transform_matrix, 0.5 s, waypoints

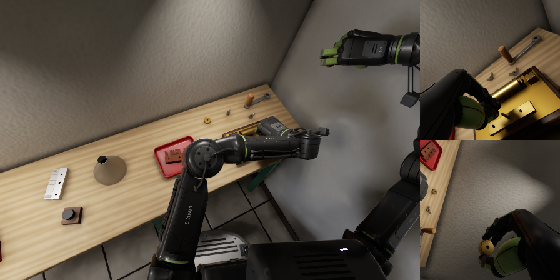R 540 -255 409, 66 -4 -75, 14 99 7, 20, tips 15 29 124, 24 65 125, 6 64 125, -10 43 56, -22 42 51. L 485 -148 112, 16 6 -98, -94 -30 -17, 0, tips 14 -40 124, 24 -48 125, 6 -50 125, -10 -41 61, -21 -40 55. Base. Camera 111 175 799, 47 -15 -87, -12 -99 10
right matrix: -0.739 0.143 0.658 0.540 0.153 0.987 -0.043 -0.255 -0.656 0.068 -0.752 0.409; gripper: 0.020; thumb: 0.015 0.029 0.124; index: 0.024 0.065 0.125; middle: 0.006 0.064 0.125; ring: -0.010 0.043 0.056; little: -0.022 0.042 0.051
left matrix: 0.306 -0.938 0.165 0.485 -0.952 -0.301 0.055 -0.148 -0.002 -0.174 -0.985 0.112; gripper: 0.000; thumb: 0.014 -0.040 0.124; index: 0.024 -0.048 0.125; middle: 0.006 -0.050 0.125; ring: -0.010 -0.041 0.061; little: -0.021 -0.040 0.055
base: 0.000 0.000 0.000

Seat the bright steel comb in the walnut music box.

right matrix: -0.739 0.140 0.660 0.540 0.150 0.988 -0.041 -0.255 -0.657 0.069 -0.751 0.409; gripper: 0.006; thumb: 0.016 0.043 0.120; index: 0.022 0.056 0.122; middle: 0.006 0.059 0.123; ring: -0.010 0.041 0.057; little: -0.022 0.041 0.051
left matrix: 0.370 -0.904 0.215 0.479 -0.928 -0.369 0.048 -0.095 0.036 -0.217 -0.975 0.161; gripper: 0.033; thumb: 0.014 -0.022 0.124; index: 0.025 -0.069 0.126; middle: 0.006 -0.071 0.125; ring: -0.010 -0.041 0.063; little: -0.021 -0.038 0.058
